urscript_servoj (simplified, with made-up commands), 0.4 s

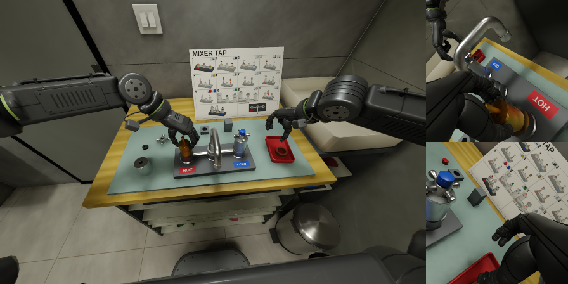R joints 123 77 -114 130 77 -62 41, 449 -252 113, 0 0 -100, 96 29 0, 49, tips 12 8 105, 20 70 106, 6 70 105, -8 34 56, -18 33 50. L joints 108 41 -104 108 125 -56 -42, 436 51 102, 0 2 -100, 14 99 2, 30, tips 12 -17 104, 21 -59 105, 5 -59 105, -8 -34 55, -18 -33 50. Torso joints 626. Base. Head -6 48. Camera 131 -9 445, 67 -7 -74, -10 -99 0
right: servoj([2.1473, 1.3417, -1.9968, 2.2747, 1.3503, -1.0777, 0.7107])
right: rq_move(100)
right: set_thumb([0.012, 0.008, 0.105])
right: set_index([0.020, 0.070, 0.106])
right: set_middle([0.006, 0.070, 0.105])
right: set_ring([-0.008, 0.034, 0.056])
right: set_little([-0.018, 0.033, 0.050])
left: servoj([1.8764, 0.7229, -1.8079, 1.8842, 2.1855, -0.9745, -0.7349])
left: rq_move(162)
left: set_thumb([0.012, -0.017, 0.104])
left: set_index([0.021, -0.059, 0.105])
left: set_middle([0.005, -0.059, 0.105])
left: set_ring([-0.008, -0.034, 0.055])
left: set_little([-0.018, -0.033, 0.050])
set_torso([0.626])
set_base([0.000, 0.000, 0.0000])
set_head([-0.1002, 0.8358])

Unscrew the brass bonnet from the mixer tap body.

right: servoj([2.1454, 1.3386, -1.9979, 2.2729, 1.3481, -1.0761, 0.7123])
right: set_thumb([0.013, 0.008, 0.105])
right: set_ring([-0.008, 0.034, 0.055])
left: servoj([2.2160, 0.6954, -2.1210, 2.2274, 1.3880, -0.7310, 0.8948])
left: rq_move(215)
left: set_thumb([0.014, -0.038, 0.099])
left: set_index([0.018, -0.048, 0.102])
left: set_middle([0.004, -0.047, 0.101])
left: set_ring([-0.008, -0.034, 0.051])
left: set_little([-0.017, -0.034, 0.047])
set_base([0.000, 0.000, 0.0001])
